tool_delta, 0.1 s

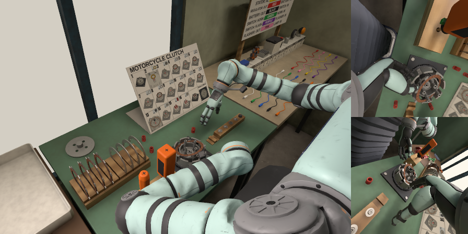R 181 593 700, 0 100 0, -65 0 -76, 81, tips 12 -10 104, 18 88 104, 4 89 105. L 122 614 494, -35 36 86, -7 -93 36, 21, tips 13 -24 104, 19 -54 105, 5 -61 106. Base. Camera 709, 4 65 76, 100 -6 0

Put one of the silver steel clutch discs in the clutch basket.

R501500499500500500499t500500500i500500500m500500500 L503510477500500500497t500500500i500500500m501506499 B500500500
